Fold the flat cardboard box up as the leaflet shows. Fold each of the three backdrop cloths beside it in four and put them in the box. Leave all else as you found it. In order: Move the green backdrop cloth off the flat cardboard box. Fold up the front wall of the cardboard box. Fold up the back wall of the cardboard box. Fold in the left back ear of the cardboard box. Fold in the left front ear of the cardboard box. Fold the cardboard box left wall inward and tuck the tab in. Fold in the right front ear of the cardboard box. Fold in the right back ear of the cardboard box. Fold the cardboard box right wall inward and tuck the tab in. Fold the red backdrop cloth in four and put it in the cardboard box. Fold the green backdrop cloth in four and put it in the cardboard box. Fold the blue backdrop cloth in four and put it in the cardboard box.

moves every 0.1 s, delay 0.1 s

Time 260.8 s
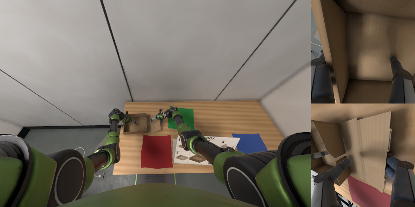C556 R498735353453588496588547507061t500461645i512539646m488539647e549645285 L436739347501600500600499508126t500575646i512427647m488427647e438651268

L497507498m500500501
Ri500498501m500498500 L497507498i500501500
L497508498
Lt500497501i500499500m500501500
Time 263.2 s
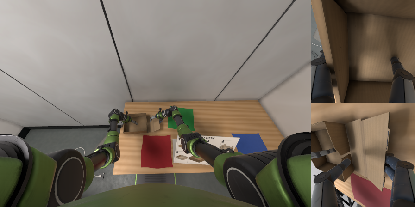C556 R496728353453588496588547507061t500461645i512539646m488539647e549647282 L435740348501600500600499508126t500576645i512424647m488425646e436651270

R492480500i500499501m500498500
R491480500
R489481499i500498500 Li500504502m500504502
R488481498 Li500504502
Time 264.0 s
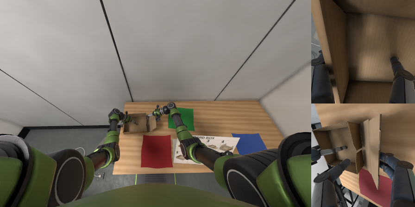C556 R490717353454589496588546507060t500461645i512538647m488538647e547649276 L435740348502600500600498508126t500575645i512425646m488425646e436651270

R483486498501500498500 Lm500506503
R482487498500500498500 Li500505503
R481488498500500498500
R480489499500500497500 Li500505502
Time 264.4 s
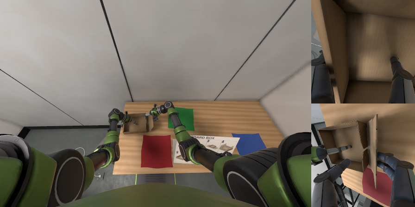C556 R485713352456590496589544508059t500461645i512538646m488538646e546650275 L435740348502600500600498508126t500576646i512425647m488426647e436651271

R479490499
R479491499500500497500i500499500
R479493498500500496500 Li500505502
R479494498501500496500 Lt500487504
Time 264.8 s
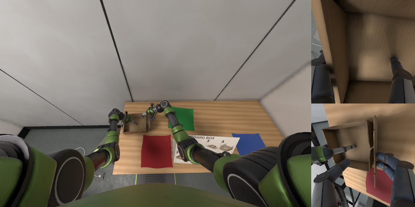C556 R478710352459591496591541508059t500461645i512538646m488538646e544649275 L435740348502600500600499508126t500576645i512426646m488426647e436651271

R478496498501500496500
R478498498501500496500
R477499498500500496500i500499500m500499500 Li500506502
R478500498500500496500i500499501
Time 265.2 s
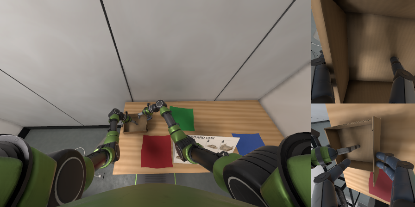C556 R472709351464593497593537508060t500461645i512538646m488538646e541648276 L435740348501600500600499508126t500575645i512426646m488426647e436651271

R478500498500500497500 Lt500487505
R481502498500500497500
R484502498
R489502499
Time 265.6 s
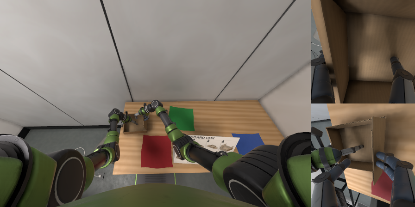C556 R466709351467594497594533508061t500461645i512539647m488539646e537647278 L435740348502600500600499508126t500575645i512426646m488426647e436651271

R493501499 Li500506503m500506502
Ri500496499
Rm500497500
Ri500495499
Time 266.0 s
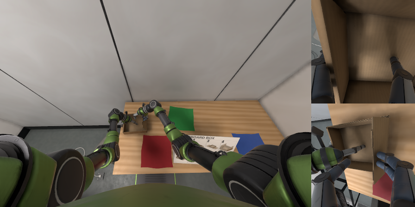C556 R464709351467594497594533508061t500461645i512540647m488539646e537647278 L435740348502600500600498508126t500575646i512426647m488426647e436651270

Rm500496500
Ri500495499
hold
Li500506502
